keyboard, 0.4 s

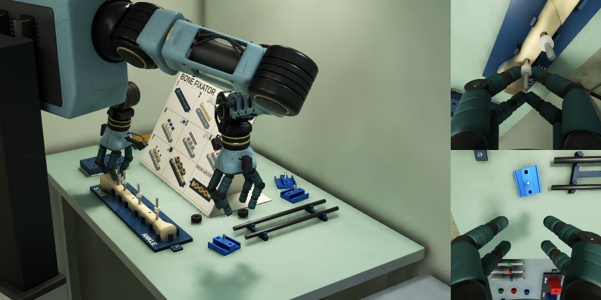R 19 655 1323, 0 100 0, 85 0 52, 43, tips 19 -29 131, 19 30 132, -19 29 131, -19 -29 131. L -303 726 1658, -19 98 8, -47 -2 -88, 7, tips 18 12 130, 19 -11 131, -19 -5 128, -19 6 128. Base. Camera 795, 0 37 93, 100 0 0

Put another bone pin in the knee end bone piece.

L> z10 thumb 0 19 5 index 0 -25 9 middle 0 -19 7 ring 0 18 7
